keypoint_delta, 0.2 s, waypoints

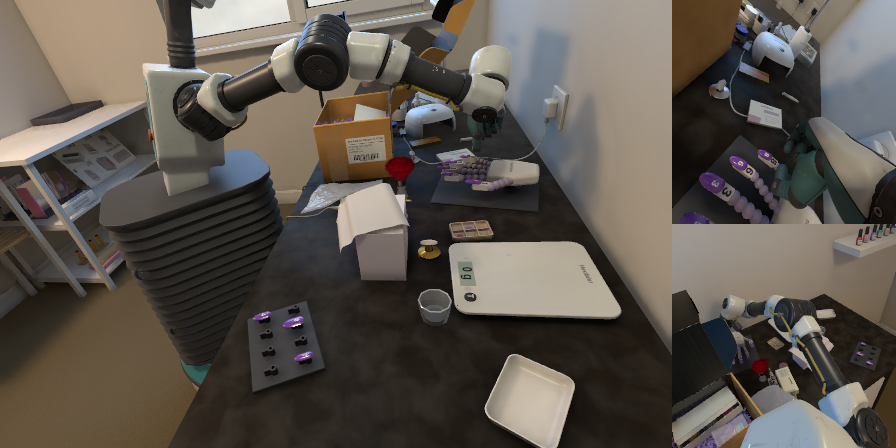R 282 373 813, -1 100 -3, 32 3 95, 9, tips 17 30 106, 18 64 107, 7 43 74, -10 40 66, -22 40 59. Base. Camera 1195, -9 55 83, 99 16 0

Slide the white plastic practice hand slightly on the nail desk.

R491476490496501485510500528t498483509i497522512m500500500r500500500l500500500 B500500500
